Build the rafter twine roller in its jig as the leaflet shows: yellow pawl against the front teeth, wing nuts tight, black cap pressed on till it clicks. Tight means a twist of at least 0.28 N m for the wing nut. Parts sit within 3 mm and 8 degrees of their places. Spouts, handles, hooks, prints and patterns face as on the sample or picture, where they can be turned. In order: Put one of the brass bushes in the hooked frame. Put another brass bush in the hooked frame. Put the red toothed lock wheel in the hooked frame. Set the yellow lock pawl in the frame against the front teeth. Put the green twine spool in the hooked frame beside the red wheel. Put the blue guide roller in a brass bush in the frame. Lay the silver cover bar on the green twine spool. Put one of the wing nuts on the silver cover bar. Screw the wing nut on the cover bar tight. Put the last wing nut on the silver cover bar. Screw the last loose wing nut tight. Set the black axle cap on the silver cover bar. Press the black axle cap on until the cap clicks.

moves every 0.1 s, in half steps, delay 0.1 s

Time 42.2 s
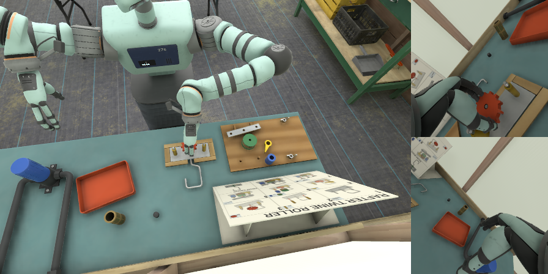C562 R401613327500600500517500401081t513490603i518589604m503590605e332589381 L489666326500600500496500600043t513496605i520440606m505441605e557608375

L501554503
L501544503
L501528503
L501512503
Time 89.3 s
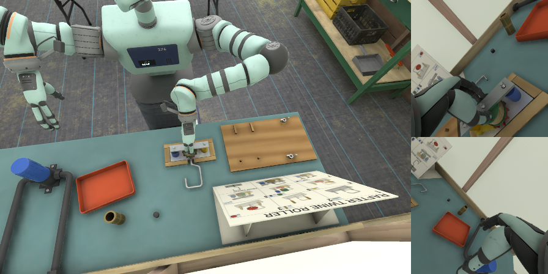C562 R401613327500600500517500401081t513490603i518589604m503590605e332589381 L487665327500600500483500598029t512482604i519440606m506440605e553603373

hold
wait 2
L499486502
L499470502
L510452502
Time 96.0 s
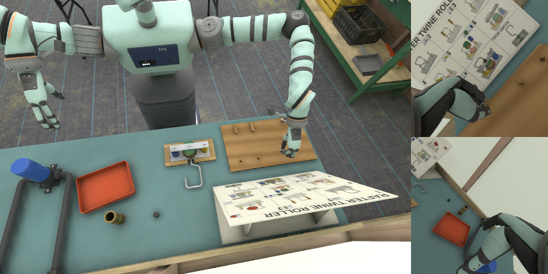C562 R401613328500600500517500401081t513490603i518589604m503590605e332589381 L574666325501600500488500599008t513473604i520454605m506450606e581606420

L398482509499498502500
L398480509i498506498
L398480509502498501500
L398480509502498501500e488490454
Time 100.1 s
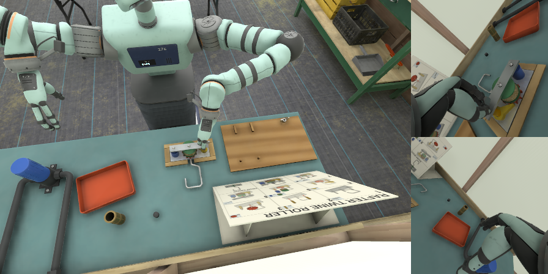C562 R401613327500600500517500401081t513490603i518589604m503590605e332589381 L501662330500600500518500598008t515473604i520455606m506451605e569605390

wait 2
Lt499488496i499505498m499506497
Lt500496499i500502499m500502499
L499496502t500501500i500499500m500499500
Lt500501500m501499500
Lt500501500i499498500m500498500
Lt500502500i500498500m500498500
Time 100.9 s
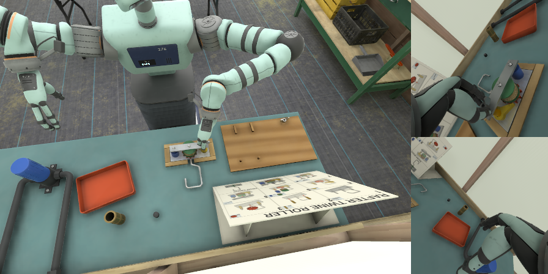C562 R401613327500600500517500401081t513490603i518589604m503590605e332589381 L501662330500600500518500598012t514475605i520453606m506450605e569606390

Lt500505500i500493500m500494500
Lt499510500i500485500m500489500
Lt499513500i500482500m500486500
Lt499509500
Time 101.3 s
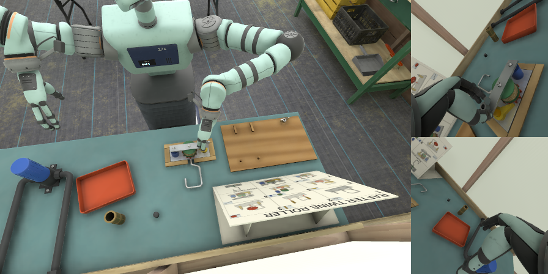C562 R401613327500600500517500401081t513490603i518589604m503590605e332589381 L501662330500600500518500598033t514484605i520439606m506439605e569606390

Lt499504500i500494499
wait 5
L501496503
L501494503
L499492502
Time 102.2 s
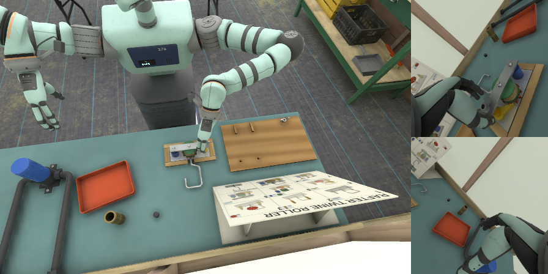C562 R401613327500600500517500401081t513490603i518589604m503590605e332589381 L501662330500600500518500598043t513489605i520433605m506433605e569605390

L499490502
L499490502
L501490503
L501492503
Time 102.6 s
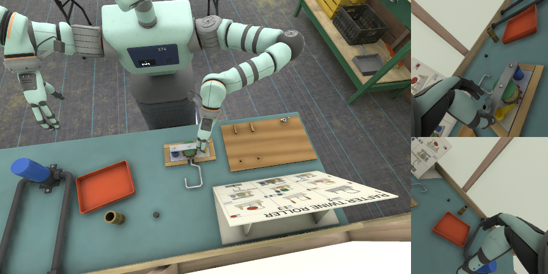C562 R401613327500600500517500401081t513490603i518589604m503590605e332589381 L501660330500600500518500598043t513489605i520433605m506433605e569605390

hold
hold
L509498493497498501500
L519498486493496502500
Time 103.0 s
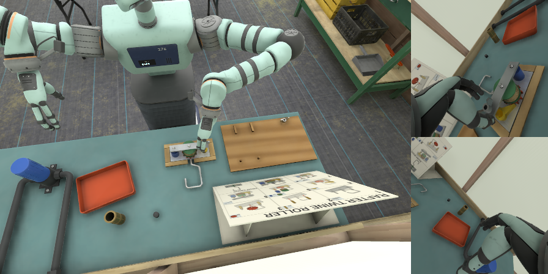C562 R401613327500600500517500401081t513490603i518589604m503590605e332589381 L501660329500600500518500598043t513489605i520433605m506433605e570605391

L517498483490494503500
L513498484490494503500
L509498482494494500500
L505498483498494499500
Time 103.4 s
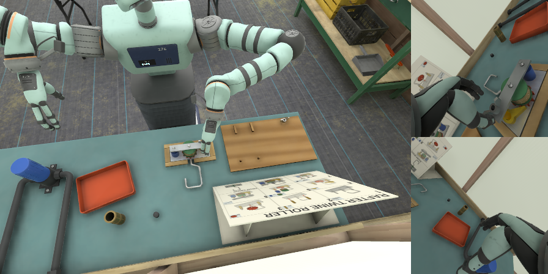C562 R401613327500600500517500401081t513490603i518589604m503590605e332589381 L504660326499600494515506599043t513489605i520433605m506433605e571606392

L498498482500494500500
L495498481498494499500
L490498483498494499500t500497499
L487498489500494500500
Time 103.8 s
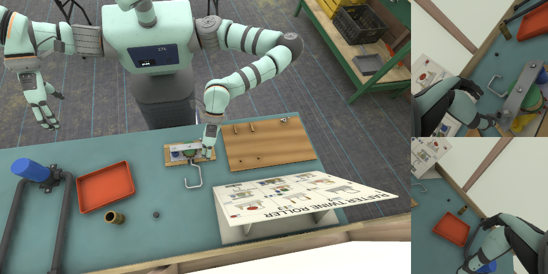C562 R401613327500600500517500401081t513490603i518589604m503590605e332589381 L504660321500600493509507599046t512491605i520433605m506433605e568607388

L483498493500494500500t501495499
L482496497498494499500t502494500
L480496503
L480498507500494500500t503495500
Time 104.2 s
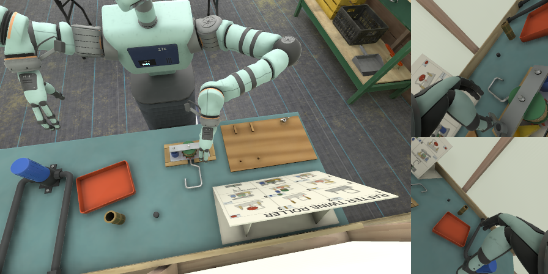C562 R401613327500600500517500401081t513490603i518589604m503590605e332589381 L501660319500600493505507600043t510489604i520433605m506433605e565607384

L482498512
L484498518500494500500t505497501
L489498522500492500500t506499501
L493498523500494500500t506501501
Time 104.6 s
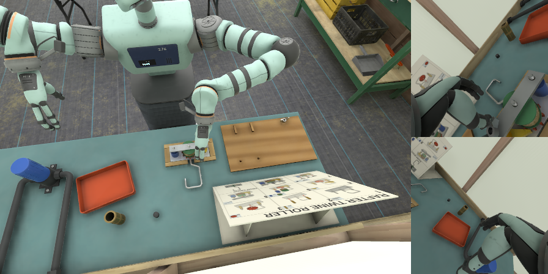C562 R401613327500600500517500401081t513490603i518589604m503590605e332589381 L498660321500600493501507600038t510484604i520433605m506433605e564606383

L499498523500494500500t505503501
L508498524500494500500t503504500
L513498520500494500500t501505500
L517498517500494500500t499505500
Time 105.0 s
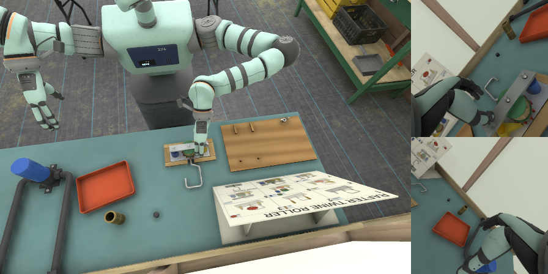C562 R401613327500600500517500401081t513490603i518589604m503590605e332589381 L498660325501600493497507600038t516484605i520433605m506433605e564605384

L519498512500494500500t498505500
L520498508500494500500t497505500
L523498503500494500500t496505500
L522496498t495504500
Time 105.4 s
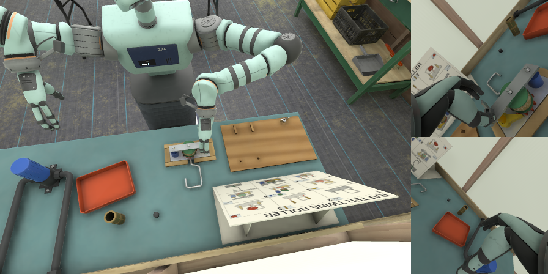C562 R401613327500600500517500401081t513490603i518589604m503590605e332589381 L502660327501600493492507599042t517488604i520433605m506433605e567605387

L520496493500496500500t495503500e502498505
L518498488500494500500t494502500e498496499
L513498484500494500500
L507498481500494500500t495499500
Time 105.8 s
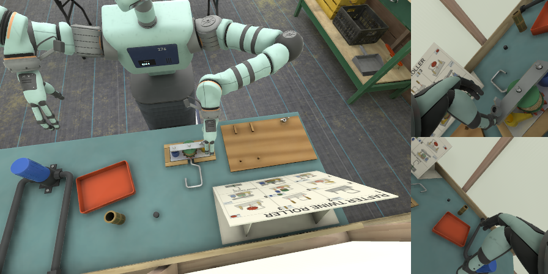C562 R401613328500600500517500401081t513490603i518589604m503590605e332589381 L506660326501600493488507599046t515492605i520433605m506433605e568604388

L501498481500494500500t495497499
L498498484500494500500t496495499
L493496486498496499500t498494500
L488496487498496499500t499493500
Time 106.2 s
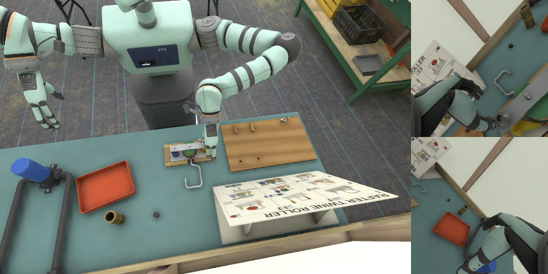C562 R401613327500600500517500401081t513490603i518589604m503590605e332589381 L506660322501600494484506598048t510493604i520433605m506433605e566604386

L484498492500494500500t501493500
L481498494500494500500t503492500
L480498501499494502500t504493500
L480498507500494500500t505495500
